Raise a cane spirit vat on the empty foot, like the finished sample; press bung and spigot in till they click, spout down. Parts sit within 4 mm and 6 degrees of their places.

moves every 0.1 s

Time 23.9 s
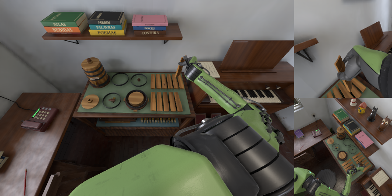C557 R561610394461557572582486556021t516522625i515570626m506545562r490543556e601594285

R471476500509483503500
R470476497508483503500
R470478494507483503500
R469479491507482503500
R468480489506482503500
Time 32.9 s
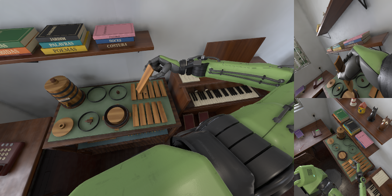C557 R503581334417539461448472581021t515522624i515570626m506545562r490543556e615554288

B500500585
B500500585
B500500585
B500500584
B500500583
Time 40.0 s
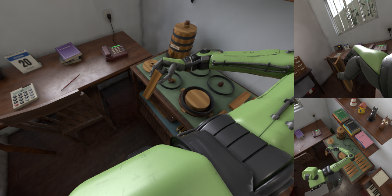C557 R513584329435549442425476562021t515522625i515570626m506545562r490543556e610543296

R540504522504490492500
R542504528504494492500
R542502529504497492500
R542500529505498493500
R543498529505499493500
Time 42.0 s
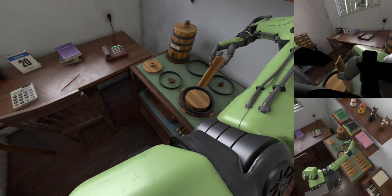C557 R585580349466566433411500545021t515522625i515570626m506545562r490543556e599532308

hold
hold
hold
hold
hold
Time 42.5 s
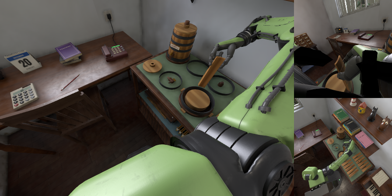C557 R585581349466566433411500545021t515522625i515570626m506545562r490543556e599532308

hold
R499500499
R499501498499500501500
R499501497
R499501497499499501500
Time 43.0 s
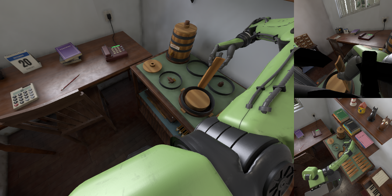C557 R585581348466565433411499545021t515522625i515570626m506545562r490543556e599533308

R499502497
R499504498
R500505499
R500505500
R499506500501500500500
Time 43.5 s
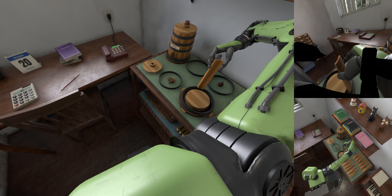C557 R584584347466565432410499544021t515522625i515570626m506545562r490543556e600533308

R499506499
R500505499
R500505499
R499505499
R499505499t502519496
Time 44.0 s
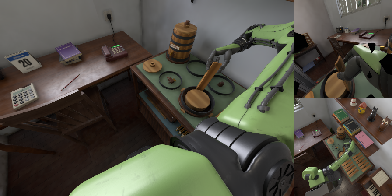C557 R584587347466565433410499544021t515522625i515570626m506545562r490543556e600534308

R500505500501500500500
R500504500
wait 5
Rt501510498i501490498
Rt501500500i500499500
Rt500498500i500502500
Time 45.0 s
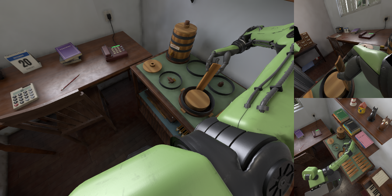C557 R584588347466566433410498544022t515521625i515571626m506545562r490543556e600535308

Rt500497500i500503500
Rt500497500i500504500
Rt500493500i500507500m500499503r500499502
Ri500507500m500499506r500498506
Rr500497507
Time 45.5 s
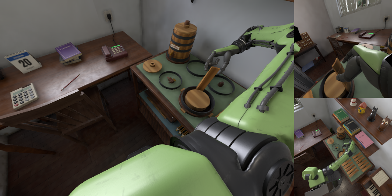C557 R584588347466566433410498544032t515515625i515578626m506544565r490542558e600535308

Rm500500506r500498506
Rm500500506r500499504
Rr500500503
hold
Rm500500502
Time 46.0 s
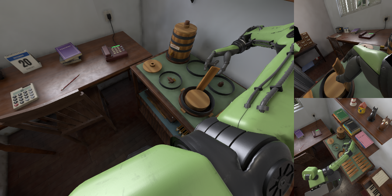C557 R584588347466566433410498544034t515513625i515580626m506544573r490540566e600535308

hold
R501496503501500499500
R504490509502501496500
R505490512504504497500
R503496512507508500500
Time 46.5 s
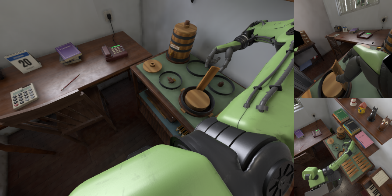C557 R586585350466570436412500547034t515513625i515580626m506544575r490540566e599534308

R502504512508511503500
R500511511509513506500
R497514511509514508500
R494514512508514509500
R492513513508514510500
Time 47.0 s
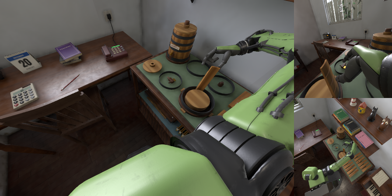C557 R584591357445573458426482565034t515513625i515580626m506544575r490540566e607540300

R489511514507513511500
R486510514506513512500
R483509514505512513500
R481508514504512514500
R480506515503512514500
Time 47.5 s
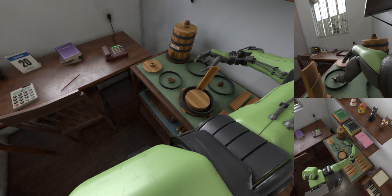C557 R575595366422560481450460577034t515513625i515580626m506544575r490540566e612555291

R480506517503512514500
R481506520502513513500
R486507521500514511500
R492508521499514508500
R496507518498512506500
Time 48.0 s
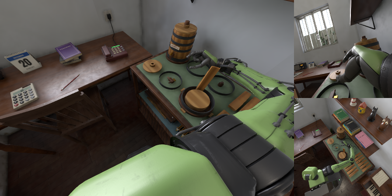C557 R566598377409542503480450585034t515513625i515580626m506544575r490540566e611572288

R499506514498509504500
R500504509499506502500
R500502505500503501500
hold
hold
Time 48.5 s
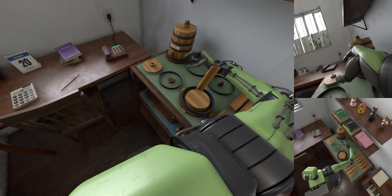C557 R566600382408538512491451587034t515513625i515580626m506544575r490540566e610576287

hold
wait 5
R499497500
R499491500e500492500
R500485499e500485500
R500480499e500479500
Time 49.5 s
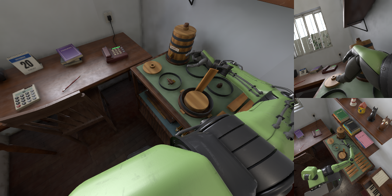C557 R566599382408538511491451587034t515513625i515580626m506544575r490540566e610577287

R500476499e500477500
R500473500e501475501
R500474500e500476501
R499476499e500477500
R499478499e500478500
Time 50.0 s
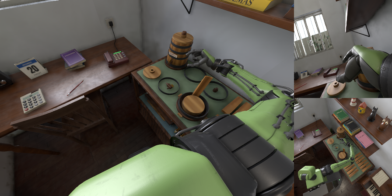C557 R566598382408538511490451587034t515513625i515580626m506544575r490540566e610576288

R500477499e500478500
R500477499e500478500
R500477499e500478500
R499478499e500479500
R499477499e500478500
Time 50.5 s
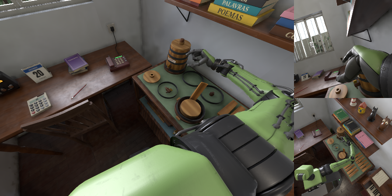C557 R566598382408538511490451587034t515513625i515580626m506544575r490540566e610576288

R500478499e500478500
R500478499e500478500
R500478499e500479500
R499481499e500480499
R499486499e500484499
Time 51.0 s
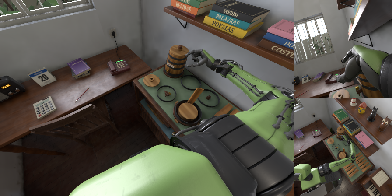C557 R566599382408538511490451587034t515513625i515580626m506544575r490540566e610576287

R500492499e500491499
hold
hold
hold
hold
hold
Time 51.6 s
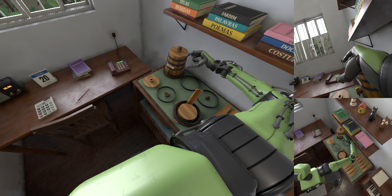C557 R566600382408538511491451587034t515513625i515580626m506544575r490540566e610576287

B500500504
B500500514
B500500530
R498500501 B500500545
B500500558
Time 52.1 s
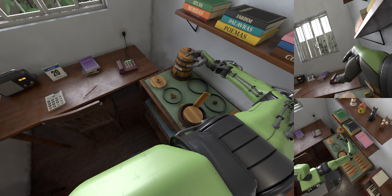C557 R565600382408538512491451587034t515513625i515580626m506544575r490540566e611576285

B500500565
R498499500 B500500568
B500500567
B500500563
R500500500 B500500553
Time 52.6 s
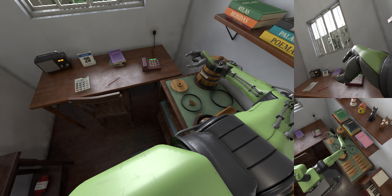C557 R565600382408538511490451587034t515513625i515580626m506544575r490540566e612576285

B500500540
R501500499 B500500525
R502500499 B501500509
R503500499 B510500500
B524500498
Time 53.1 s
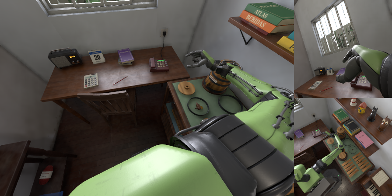C557 R566600382408538512491451587034t515513625i515580626m506544575r490540566e610576288

B539500500
R496502506 B549500500
B554500500
B554500500
B548500500
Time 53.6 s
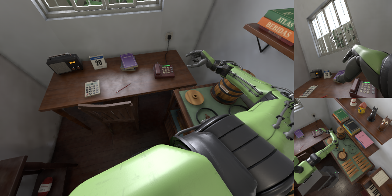C557 R566600382408538512491451587034t515513625i515580626m506544575r490540566e611576284

B538500500
B523500500
B509500499
B500500492
B499500481
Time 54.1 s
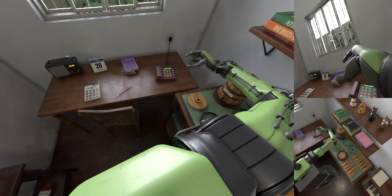C557 R566600382408538511491451587034t515513625i515580626m506544575r490540566e610576288

R501500499 B500500468
R501501502 B500500457
B500500447
B500500439
R501499498 B500500432
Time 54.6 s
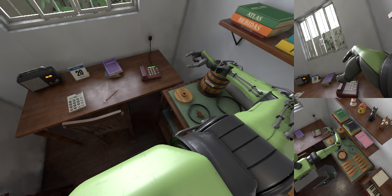C557 R566600382408538512491451587034t515513625i515580626m506544575r490540566e608576290

R501500499 B500500427
B500500425
B500500424
B500500424
B500500428
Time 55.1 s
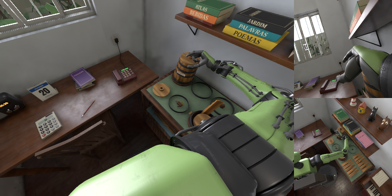C557 R566600382408538512491451587034t515513625i515580626m506544575r490540566e608576290

B500500433
B500500439
B500500447
B500500457
R498499500 B500500468
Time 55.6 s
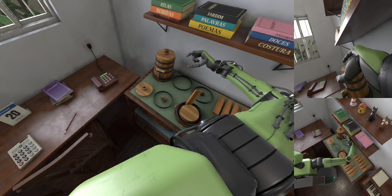C557 R566600382408538512491451587034t515513625i515580626m506544575r490540566e609576289

B500500479
R498500501
R498500501
hold
R499500500
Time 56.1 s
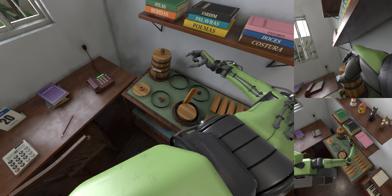C557 R566600382408538512491451587034t515513625i515580626m506544575r490540566e610576287

hold
hold
hold
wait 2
R502502504499503501500
R505506509498507501500
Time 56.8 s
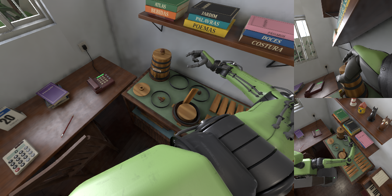C557 R566600382408538513492452587034t515513625i515580626m506544575r490540566e610576287

R508510514498510502500
R512513518497513502500
R517517520495516502500
R520520520494517502500
R523522518493518502500
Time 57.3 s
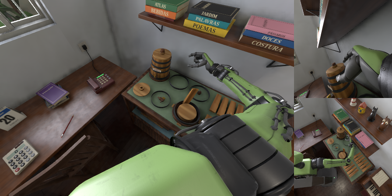C557 R574608392413536533517459590034t515513625i515580626m506544575r490540566e608583286

R525523517493518501500
R525522515492518500500
R525520512492517499500
R524521509491517498500
R524522506491517498500
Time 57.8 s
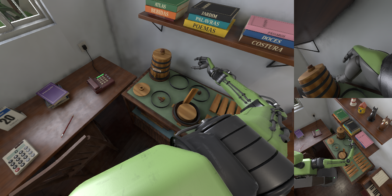C557 R589621400428543554546472584034t515513625i515580626m506544575r490540566e606586285

R524520504491517498500
R525519502491517498500
R527519501492517499500
R528519499493517500500
R527521497493518500500
